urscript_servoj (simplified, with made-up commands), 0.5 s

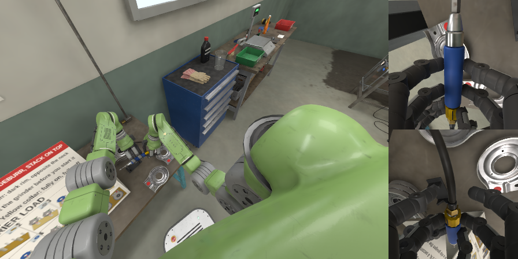R joints -10 2 30 83 154 126 -31, 536 -42 164, 15 35 -93, -99 -1 -17, 36, tips 19 -26 147, 18 26 147, -18 14 147, -18 -17 148. L joints -14 49 18 17 139 141 -42, 540 25 161, -48 -11 -87, 88 -8 -47, 16, tips 18 16 146, 18 -16 146, -18 -16 146, -18 16 146. Torso joints 831. Base. Camera 97 -43 850, 49 -35 -80, -57 -82 0
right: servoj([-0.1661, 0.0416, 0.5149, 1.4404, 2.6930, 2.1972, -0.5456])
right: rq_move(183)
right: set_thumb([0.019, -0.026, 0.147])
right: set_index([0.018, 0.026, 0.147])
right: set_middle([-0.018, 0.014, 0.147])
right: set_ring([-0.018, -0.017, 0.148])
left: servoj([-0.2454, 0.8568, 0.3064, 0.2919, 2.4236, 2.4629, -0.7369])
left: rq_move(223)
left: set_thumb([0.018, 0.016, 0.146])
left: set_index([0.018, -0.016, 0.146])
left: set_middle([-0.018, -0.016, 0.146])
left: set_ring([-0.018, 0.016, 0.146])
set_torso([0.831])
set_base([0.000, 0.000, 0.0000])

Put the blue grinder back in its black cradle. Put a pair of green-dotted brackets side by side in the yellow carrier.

right: servoj([-0.1615, 0.0341, 0.5371, 1.4491, 2.6720, 2.2336, -0.5656])
right: rq_move(174)
right: set_thumb([0.019, -0.029, 0.147])
right: set_index([0.018, 0.028, 0.147])
right: set_middle([-0.018, 0.015, 0.147])
right: set_ring([-0.018, -0.018, 0.148])
left: servoj([-0.2443, 0.8598, 0.3019, 0.2908, 2.4255, 2.4616, -0.7400])
left: rq_move(252)
left: set_thumb([0.018, -0.014, 0.129])
left: set_index([0.019, 0.025, 0.121])
left: set_middle([-0.017, 0.028, 0.116])
left: set_ring([-0.017, -0.026, 0.119])
set_base([0.000, 0.000, 0.0004])
